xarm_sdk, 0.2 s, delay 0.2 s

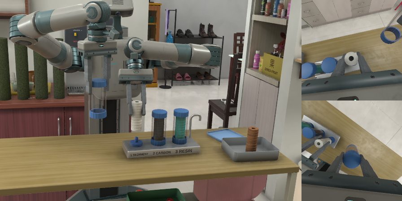R 644 -248 276, 0 0 -100, 29 -96 -1, 57. L 624 -92 170, 52 -12 -85, -22 -97 0, 38. Camera 1901 -567 607, -89 37 -28, 37 93 4
right.set_servo_cartesian([644.2, -247.5, 276.4, -179.7, 0.1, 16.7])
right.set_gripper_position(381)
left.set_servo_cartesian([623.9, -92.0, 169.5, -180.0, -32.2, -12.9])
left.set_gripper_position(255)

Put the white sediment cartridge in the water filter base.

right.set_servo_cartesian([644.2, -246.8, 276.9, -179.7, 0.1, 16.7])
right.set_gripper_position(315)
left.set_servo_cartesian([627.1, -93.1, 151.3, -180.2, -32.5, -13.0])
left.set_gripper_position(190)
